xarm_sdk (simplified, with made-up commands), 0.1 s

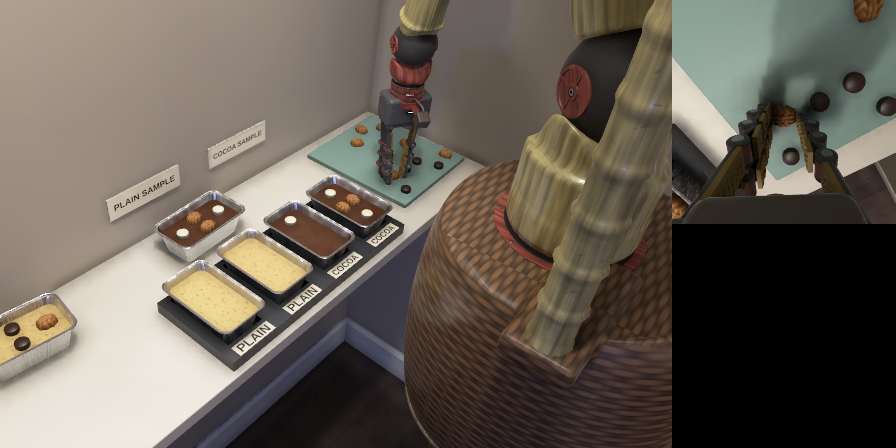R 462 -294 34, 0 0 -100, -51 -86 0, 28. Base. Camera -101 669 796, 45 -62 -64, -77 -63 7
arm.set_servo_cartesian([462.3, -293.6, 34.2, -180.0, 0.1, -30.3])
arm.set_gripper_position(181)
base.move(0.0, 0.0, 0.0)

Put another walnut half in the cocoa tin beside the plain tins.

arm.set_servo_cartesian([462.7, -292.7, 50.2, -180.0, 0.0, -30.3])
arm.set_gripper_position(170)
base.move(0.1, -0.1, 0.0)
